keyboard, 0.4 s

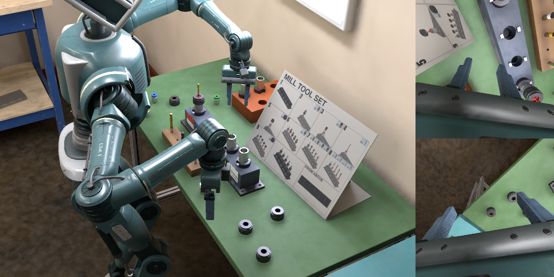R 10 985 1016, 0 100 0, 8 0 100, 110. L 100 1023 1524, -2 98 -17, -99 0 13, 46. Base. Camera 2014, 0 61 79, 100 0 0

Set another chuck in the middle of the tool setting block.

L> d15 r1 w89 i4 q1 l1
